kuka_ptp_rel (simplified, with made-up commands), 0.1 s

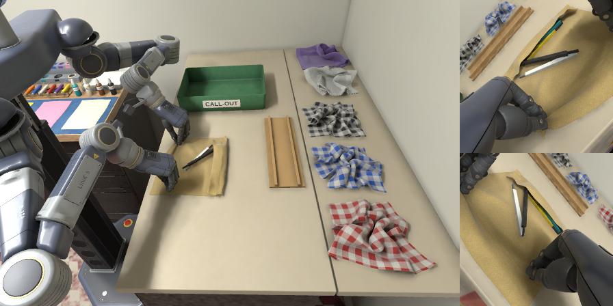R joints 55 74 -91 137 46 -83 61, 356 -114 23, -2 -1 -100, 94 33 -2, 0, tips 13 48 124, 22 50 126, 5 50 126, -13 47 121, -27 49 109. L joints 40 76 -93 133 44 -89 75, 358 75 16, -4 1 -100, -96 26 4, 0, tips 17 -42 126, 22 -54 127, 8 -48 125, -13 -47 122, -28 -49 109. Torso joints 560. Base. Camera 602 -637 641, -7 71 -70, 100 4 -7

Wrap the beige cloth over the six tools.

R: PTP_REL {A1 -0.47, A2 0.21, A3 0.63, A4 -0.94, A5 1.41, A6 2.29, A7 -3.58}
